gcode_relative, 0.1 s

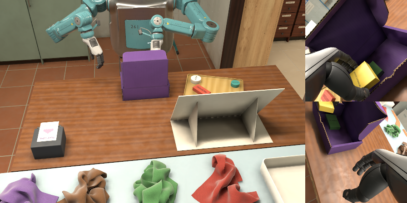R 470 -244 986, -22 -14 -97, 80 54 -26, 50, tips 15 14 124, 22 79 125, 4 79 125. L 479 54 951, 1 0 -100, -100 1 -1, 47, tips 15 -14 124, 21 -76 126, 4 -76 125. Base. Camera 1879 -30 1866, -77 4 -63, 5 100 0

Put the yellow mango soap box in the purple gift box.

T1 G91 G1 X0.0 Y0.0 Z0.0 A0.0 B0.0 C0.0 S50.3
T2 G91 G1 X11.0 Y-1.6 Z-16.2 A0.0 B0.3 C1.3 S32.0
